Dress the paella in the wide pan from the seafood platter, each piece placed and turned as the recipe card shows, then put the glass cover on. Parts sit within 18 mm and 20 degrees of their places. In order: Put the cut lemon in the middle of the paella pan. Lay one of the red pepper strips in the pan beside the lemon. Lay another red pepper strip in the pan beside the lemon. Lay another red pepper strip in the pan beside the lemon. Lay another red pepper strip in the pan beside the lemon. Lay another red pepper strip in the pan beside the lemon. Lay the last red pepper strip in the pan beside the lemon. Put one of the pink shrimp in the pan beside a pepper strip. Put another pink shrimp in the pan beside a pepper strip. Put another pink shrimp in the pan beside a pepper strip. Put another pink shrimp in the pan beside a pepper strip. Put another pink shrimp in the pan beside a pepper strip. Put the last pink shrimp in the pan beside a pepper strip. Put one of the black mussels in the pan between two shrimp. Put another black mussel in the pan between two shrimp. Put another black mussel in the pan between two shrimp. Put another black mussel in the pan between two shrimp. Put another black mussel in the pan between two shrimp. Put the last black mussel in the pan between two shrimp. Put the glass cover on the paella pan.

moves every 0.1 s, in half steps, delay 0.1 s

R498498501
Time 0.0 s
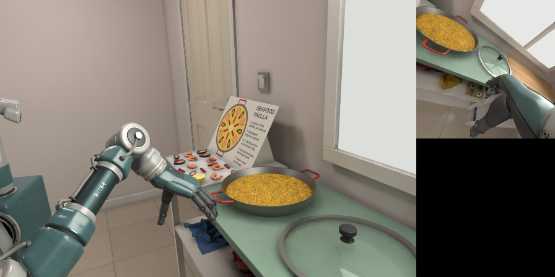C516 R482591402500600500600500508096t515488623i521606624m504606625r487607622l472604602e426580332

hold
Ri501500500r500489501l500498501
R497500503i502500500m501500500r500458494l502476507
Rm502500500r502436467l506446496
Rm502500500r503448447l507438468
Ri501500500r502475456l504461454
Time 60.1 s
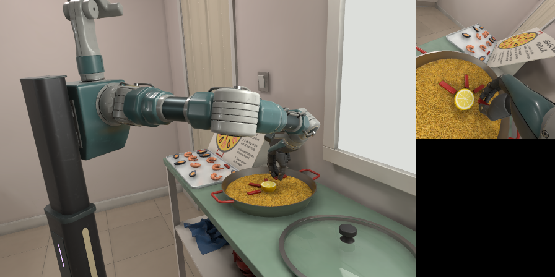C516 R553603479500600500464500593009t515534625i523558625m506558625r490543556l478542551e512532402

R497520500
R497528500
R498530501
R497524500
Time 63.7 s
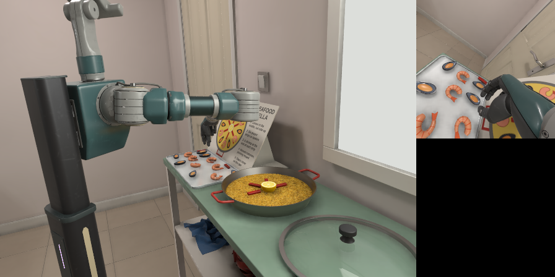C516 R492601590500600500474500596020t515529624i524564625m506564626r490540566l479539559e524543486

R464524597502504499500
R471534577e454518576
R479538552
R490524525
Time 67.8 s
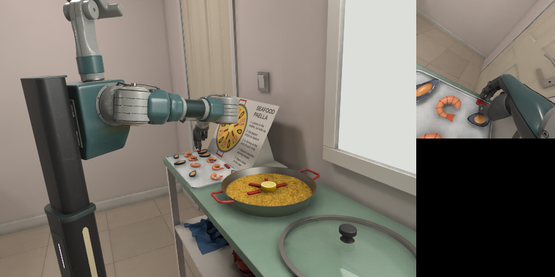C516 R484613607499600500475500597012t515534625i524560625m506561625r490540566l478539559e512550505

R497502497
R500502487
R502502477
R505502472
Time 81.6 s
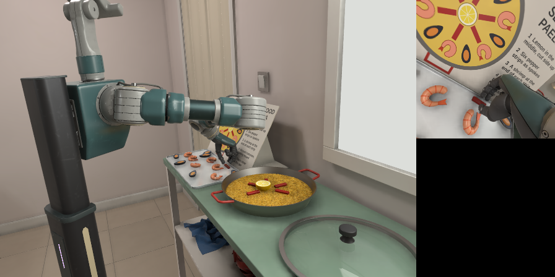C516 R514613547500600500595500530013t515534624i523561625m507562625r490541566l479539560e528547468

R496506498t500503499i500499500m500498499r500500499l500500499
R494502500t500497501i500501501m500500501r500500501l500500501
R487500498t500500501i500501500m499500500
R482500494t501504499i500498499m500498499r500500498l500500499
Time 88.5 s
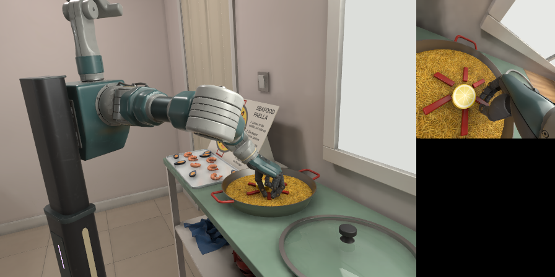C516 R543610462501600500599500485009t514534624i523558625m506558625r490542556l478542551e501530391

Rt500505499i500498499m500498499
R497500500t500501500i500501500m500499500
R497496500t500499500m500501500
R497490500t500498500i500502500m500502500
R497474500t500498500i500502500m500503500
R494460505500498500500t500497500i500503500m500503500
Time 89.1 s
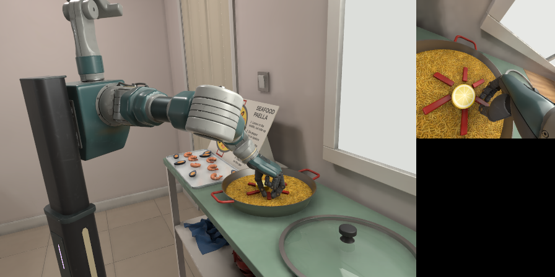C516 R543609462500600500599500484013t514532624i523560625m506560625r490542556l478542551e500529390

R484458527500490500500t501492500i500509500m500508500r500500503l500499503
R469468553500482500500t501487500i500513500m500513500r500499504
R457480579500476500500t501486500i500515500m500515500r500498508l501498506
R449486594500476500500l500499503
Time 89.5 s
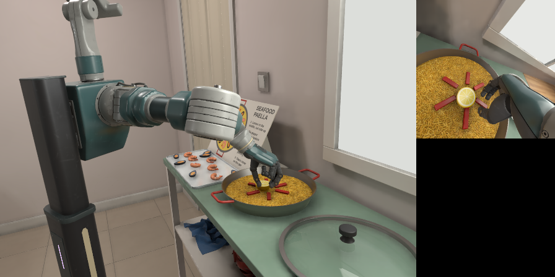C516 R537601472500600500600500496037t515521624i523573625m506573626r490541560l478541554e504530393

R446492599500476500500
R444496601500476500500r500500502l500500502
R443498599500476500500r500500502
R441498600500474500500e558520595
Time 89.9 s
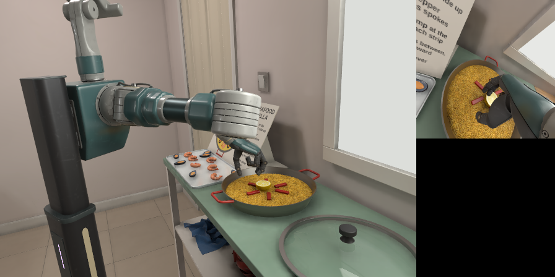C516 R527600491500600500599500511047t515516624i523578625m506578625r490540565l478540557e518535410

R441500600500474500500l501500501e552518603
R443498599500476500500e544516607
R443498599500476500500e536518606
R443498599500476500500l500499501e527512611
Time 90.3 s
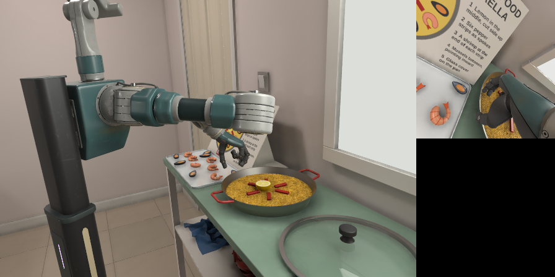C516 R516600512500600500596500529048t515515624i523578625m506578625r490540566l479540558e528539434

R441500598500476500500
R444500598502476499500
R443500599503476500500
R443498599501476502500e493506603
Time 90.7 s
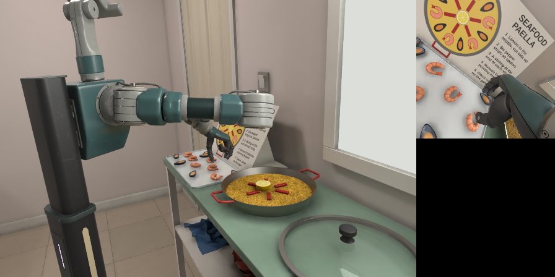C516 R504600533501600500589500546048t515515624i523578625m506578625r490540566l479539559e530542458

R441498598500476500500e490504598
R443498599502474499500e481506595
R443500599502474499500e476504592
R443500599501476502500e472502587
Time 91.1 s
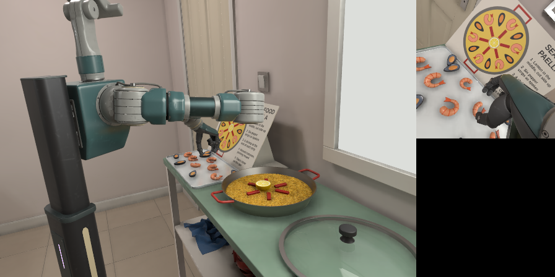C516 R491600558501600500578500563048t515515624i523578625m506578625r490540566l479539559e526543480

R443502596501476502500e467502584
R444506598503476500500
R446516597502476499500
R446524591502476499500
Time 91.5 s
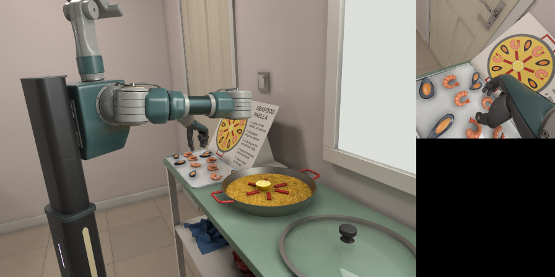C516 R481601576500600500567500574048t515515624i523578625m506578625r490540566l479539559e518545498

R456534572503476500500e465516548
R469538550501478502500
R485526526501486502500
R495510507502494499500
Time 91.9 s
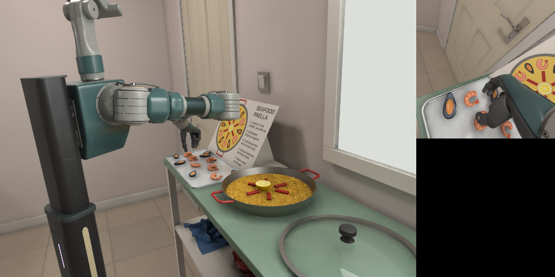C516 R473609591500600500553501585048t515515624i523578625m506578625r490540566l479539559e512548506

hold
R499500498
R498502501
R491510511500502500500
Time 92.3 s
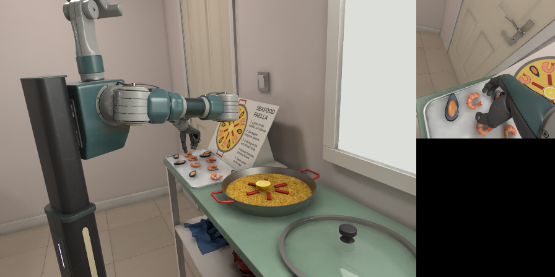C516 R473609591500600500553500585048t515515624i523578625m506578625r490540566l479539559e512548506

R486518517500504500500
R488526513500504500500
R494528505
R497524500
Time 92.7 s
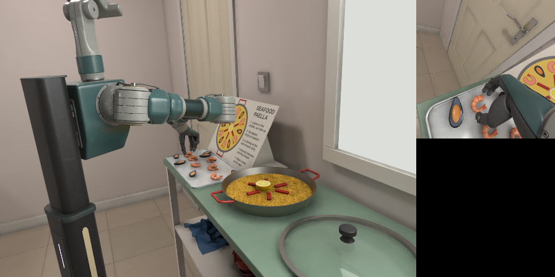C516 R471613593500600500555500584048t515515624i523578625m506578625r490540566l479539559e510551508

R499518498
hold
Ri501500500
hold
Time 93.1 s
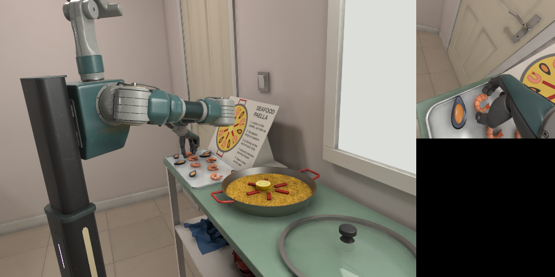C516 R471616593500600501555499584047t515515624i524578625m506577625r490540566l479539559e509552508

hold
Rt500506500i500495500m500495500
Rt500511500i500489500m500489500
Rt500512500i500488500m500488500
Rt500502500i500499500m500499500
Rt501506499i499500499m500500499r500501499l500500499
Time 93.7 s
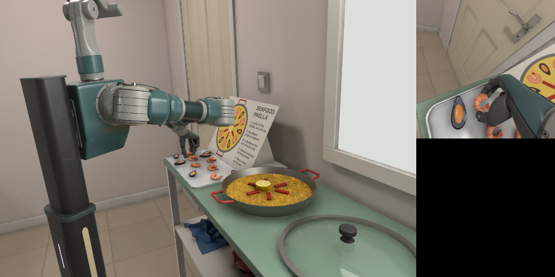C516 R471616594500600501555499584039t515517625i525571626m506572626r490540566l479539559e509552508

Rr500500497l501500497
R499500498t501509498i499496499m500497499
R497490500r500500497
R497476500m500495499r500500497l500501498
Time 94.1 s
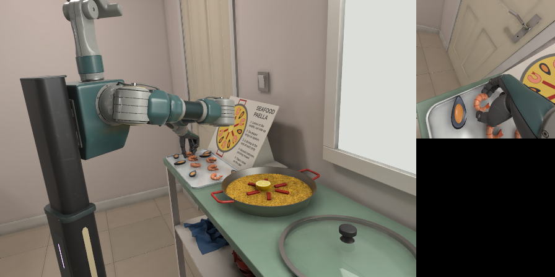C516 R471616593500600500555500584039t515519624i524573625m506573625r490540564l479539557e509552508

R497464500e506478500
R501456489500494500500e516472489
R507452471500484500500t500508499m500496499r500501498l500501498e531466471
R517454446500476500500
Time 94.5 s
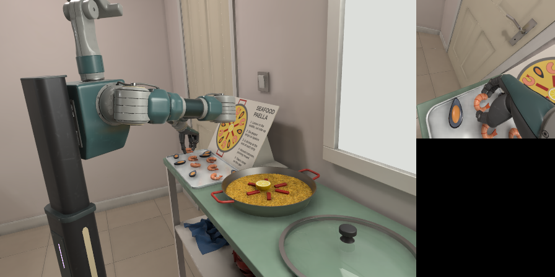C516 R472608592500600500552500586039t515519624i524573625m506573625r490540561l479540555e513546505

R524462424500472500500
R530472409500472500500
R533480403500474500500
R537490402498474501500e546480384
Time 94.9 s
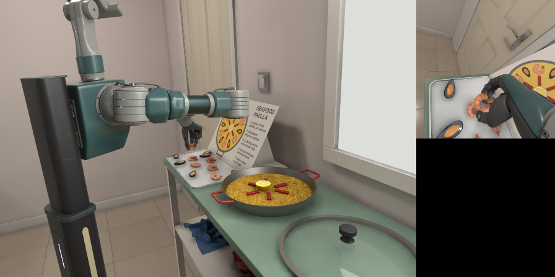C516 R478601575500600501534499594039t515519624i524573625m506573625r490541560l479541553e524542486

R541496404498472501500e536478379
R546498406498472501500e527484372
R550500407500472500500e516486368
R556500412500474500500e506480369
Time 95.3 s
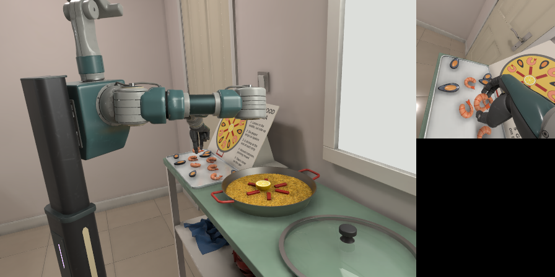C516 R489600552500600501512499599039t515519624i524573625m506573625r490541560l479541553e530538459

R562500415498474501500
R566498420498474501500
R571500423500472500500
R575498428500472500500
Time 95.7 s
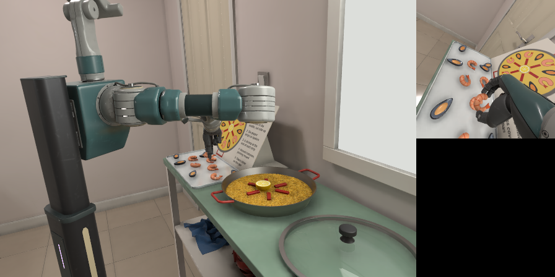C516 R503600535500600500492500600039t515519624i524573625m506573625r490541560l479541553e528535433

R578500431500472500500
R579500435500472500500
R583500437500472500500
R584500438499472498500
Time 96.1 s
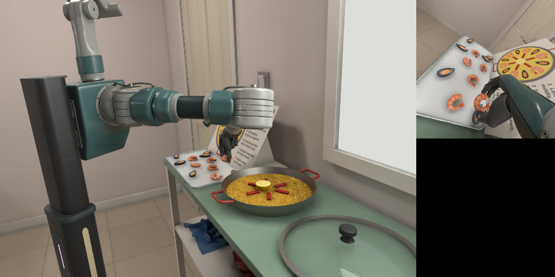C516 R521600520499600501473499596039t515519624i524573625m506573625r490541560l479541553e522534419

R584502441499472498500
R584504444500472500500
R585504446500472500500
R577506452500472500500e508498512
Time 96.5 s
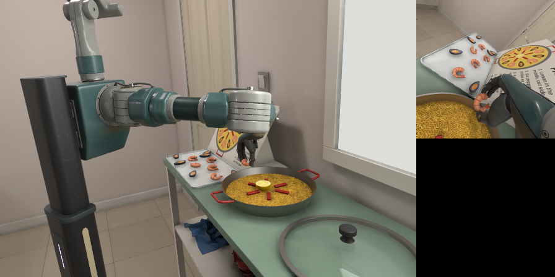C516 R539601508499600500454499589039t515519624i524573625m506573625r490541560l479541553e521535416

R563512459499472498500e513496521
R542510472500478497500t499508499r500501499
R518504487
hold
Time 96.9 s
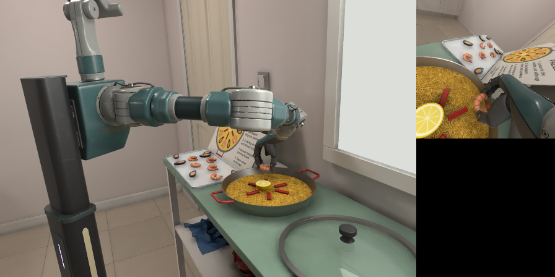C516 R549603502499600501442499581039t515518624i524572625m506573625r490541559l479541553e522534419

hold
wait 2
R497498500
hold
hold
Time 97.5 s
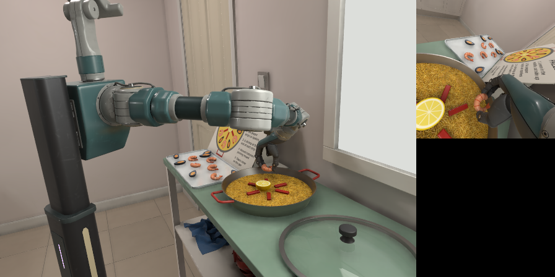C516 R549603502500600500442499581039t514518624i524572625m506573625r490542559l479541553e522534419

R492508497500512500500
R489520496500524500500
R489528496500518500500
R493530498
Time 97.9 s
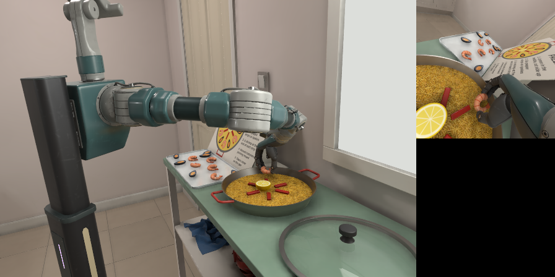C516 R548607501500600500451499587039t514518624i524572625m506573625r490542559l479541553e521535416

R497524500
R498516501
hold
R496500498t501508499
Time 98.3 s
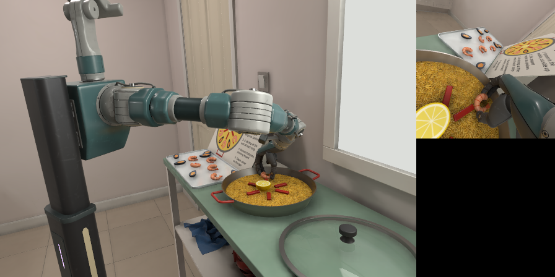C516 R548611501500600500451500587039t514518624i524572625m506573625r490542559l479541553e522535417

hold
R497500500
Rt501506500i500497500m500497500
R497498500t500502500i500499500m500499500
R497496500t500499500i500501500m500501500
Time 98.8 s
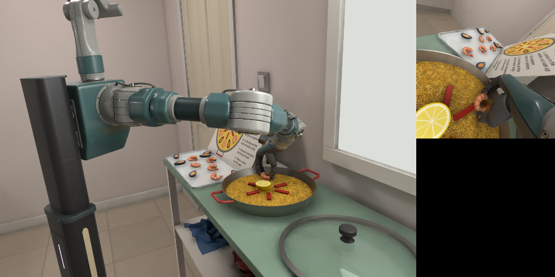C516 R548610501500600500451500587039t514518624i524573626m506573626r490542559l479541553e522535417

R497494500t500499500i500501500
R497488500t500499500i500502500m500502500
R497472500m500501500
R491458502
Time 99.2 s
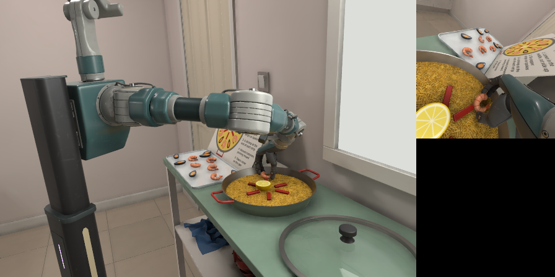C516 R548608501499600500451499587043t514517625i524575626m506575625r490542559l479541553e521535416

R472460513500488500500t500501500i500501500m500501500r500500502l500499502
R450470527500476500500l500499504
R427480541500468500500t501501500
R414486550500468500500r500500502l500499504
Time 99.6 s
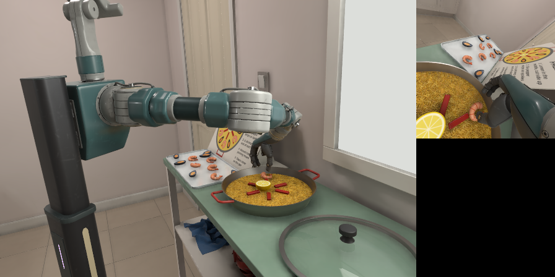C516 R541602505500600501442499581043t514517625i524575626m506575626r490542561l478540556e522534418

R407490554500468500500e520494538
R408494555500468500500r500500502
R410496558500470500500r500500502l501500501
R412498560498470501500
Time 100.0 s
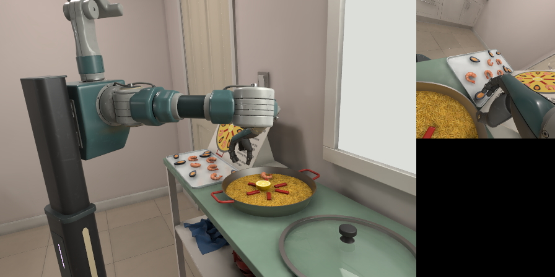C516 R522600517500600500424500565043t515517625i524575626m506576626r490542563l478539559e526534429

R413498564500468500500r500500502
R415498567500468500500
R418500570501470502500r500499501e514500596
R423500574501470502500
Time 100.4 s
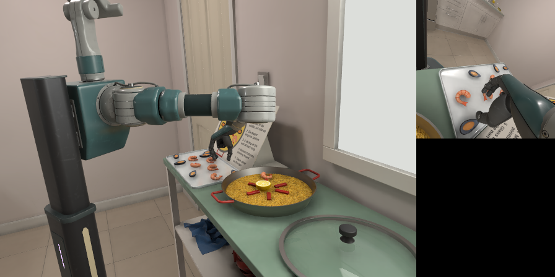C516 R505600531500600499411500546043t515517625i524575626m506576626r490542565l479539559e530535447

R427502578500468500500r500499501
R430508581500468500500
R436516582502470499500e484514614
R442524576503470500500e476516610
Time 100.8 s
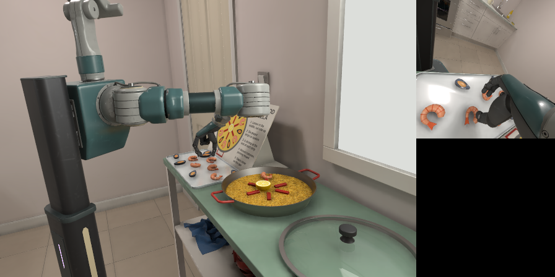C516 R490601548499600499403500524043t515517625i524575626m506576626r490540566l479539559e529537472

R454534560501470502500
R468538543500470500500
R484526521502482499500
hold
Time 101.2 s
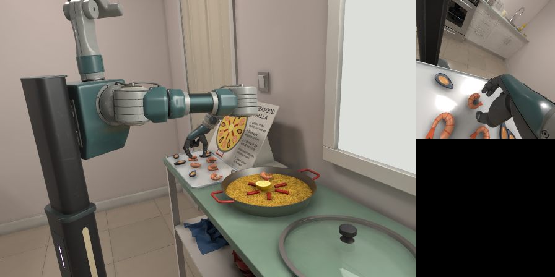C516 R482609560499600499400499503043t515517625i524575626m506576626r490540566l479539559e524541487

R497500497
R496498498
R496500498t500498500i500502500m500502500
R492510488
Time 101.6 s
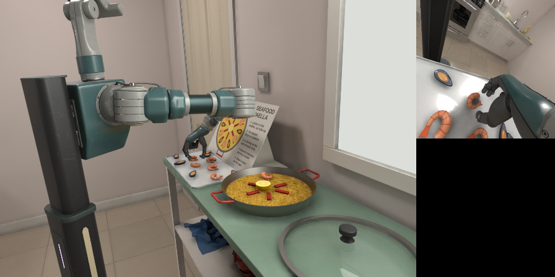C516 R482609560500600500400500502043t515517625i524575626m506576626r490540566l479539559e524541487

R488520476500502500500
R489528481
R493528492
R497524500
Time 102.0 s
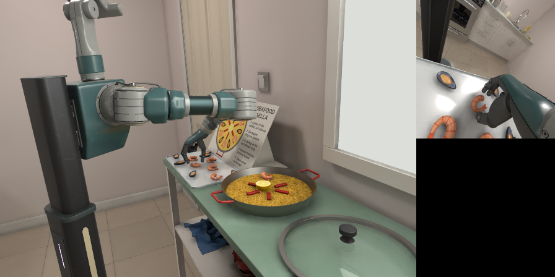C516 R480614557499600500400499503047t515516625i524577626m506578626r490540566l479539559e525544485

R497516500
R497508500
Re500496503
hold
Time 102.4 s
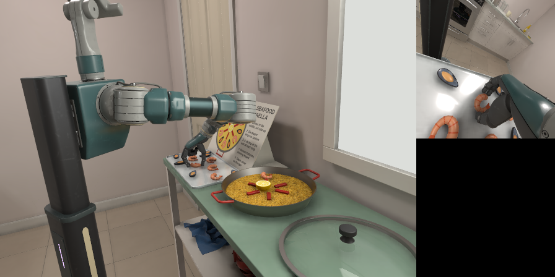C516 R480616557500600500400500503047t515515624i524577626m506577625r490540566l479539559e524545485

hold
Rt500504500i500497500m500497500
Rt500509500i500491500m500491500
Rt500513500i500487500m500488500
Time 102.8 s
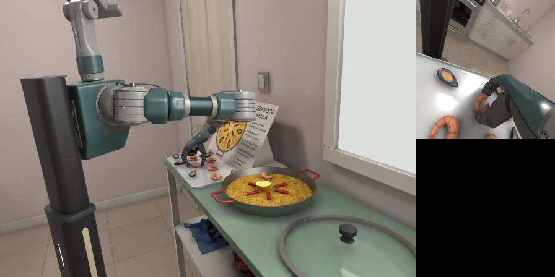C516 R480616557500600500400500503043t515516625i524574626m506574626r490540566l479539559e524544486

Ri500494500m500493500
Rt500504499i499499499m500499499
Rt500507498i499498498m500498498r500500498l500500498
R497504497r500500497
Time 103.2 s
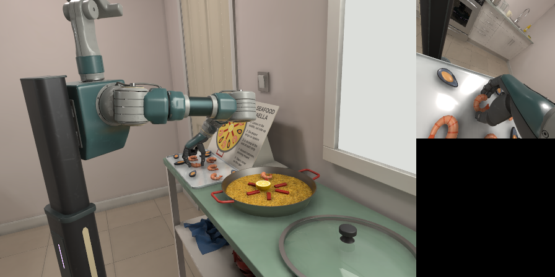C516 R480616557500600500400500503040t515517625i524571626m506572626r490540566l479539559e524544486

R497494497l500500497
R496482498i499498500r500500497
R497468500r499500497l501501498
R499460496
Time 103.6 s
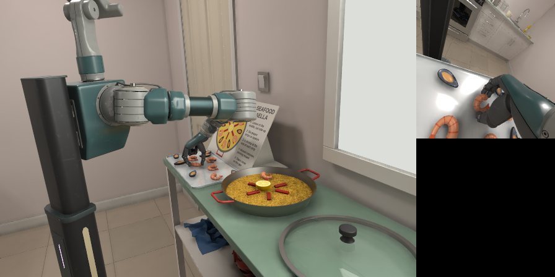C516 R480614557500600500400500503040t515517624i524571625m506572625r491540562l479539556e525543485

R508454482500498500500r500501498l500501498
R521452466500496500500
R537458445500496500500e518476445
R548468427500496500500e520478428
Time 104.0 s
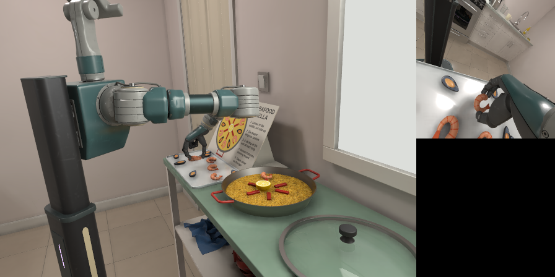C516 R483604552500600500400500501040t515517624i524572625m506572625r490541560l479540554e528538477

R555478416500496500500e518484413
R555486413498496501500e512492413
R556492415497496500500e508490417
R556496415499494498500
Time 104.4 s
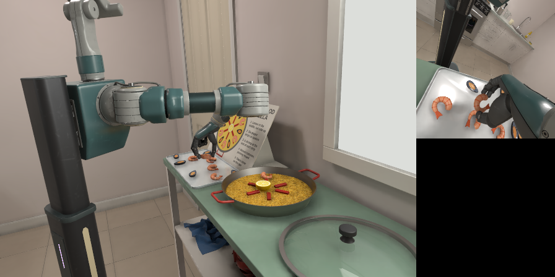C516 R495600534499600500400499498040t515517624i524572625m506572625r490541560l479540554e531535458

R558498414
R558498414500496500500
R556502412497494500500
R555502413497494500500e487496429
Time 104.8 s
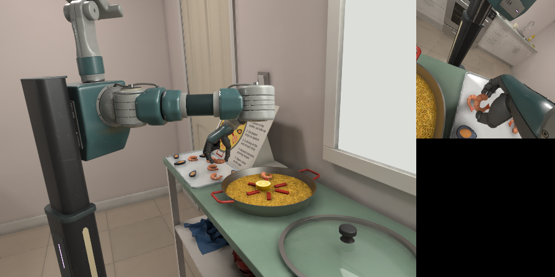C516 R508600516499600501400499495040t515517624i524572625m506572625r490541560l479540554e529535440

R556504415499496498500e485490434
R554506419500496500500
R546512431500496500500
R535514446499496498500
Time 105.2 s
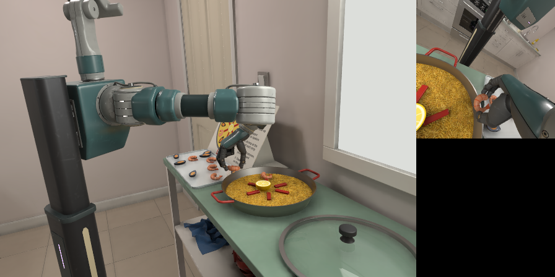C516 R520601498499600501400499492040t515517624i524572625m506572625r490541560l479540554e526534427

R519508470
R505502490
hold
hold
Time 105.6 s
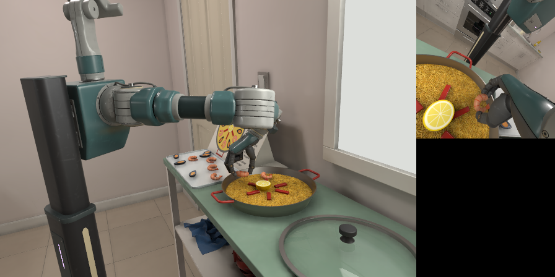C516 R524603492500600500400500490040t515517624i524572625m506572625r490541560l479540554e525535425

R496504498500508500500
R496510498500518500500
R496512498500522500500
R496512498500522500500
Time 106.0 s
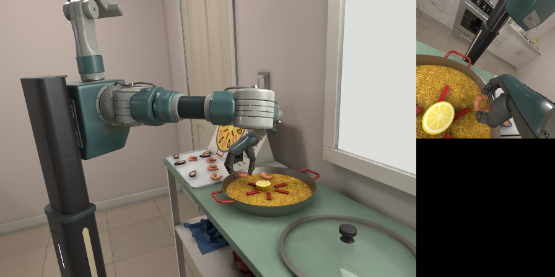C516 R524605492500600500400500498040t515517624i524572625m506572625r490541560l479540554e524535423

R497520500
R497526500500504500500
R497524500
R497516500
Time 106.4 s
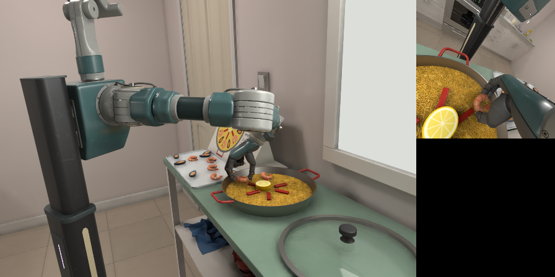C516 R524610492499600500400499506040t515517624i524572625m506572625r490541560l479540554e524536423

hold
hold
Rt500505500m500498500
R497498500t500502500i500499500m500499500
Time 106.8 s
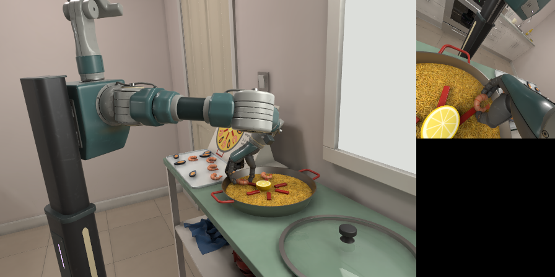C516 R524611492500600500400500506040t515517624i524572625m506572625r490541560l479540554e524536423

R497494500t500499500i500501500m500501500
R497490500t500499500i500502500m500501500
R497472500t500498500i500502500m500502500
R494458505
